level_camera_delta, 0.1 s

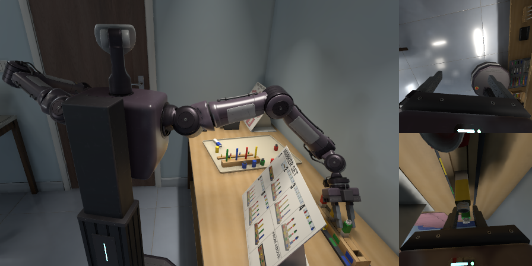R 517 621 641, 4 77 -64, 100 0 7, 33. L -570 612 1213, 0 100 0, 99 0 -17, 110. Base. Camera 706, 1 41 91, 100 -2 0

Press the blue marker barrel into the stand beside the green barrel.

R499489509 L500500500 B500500500
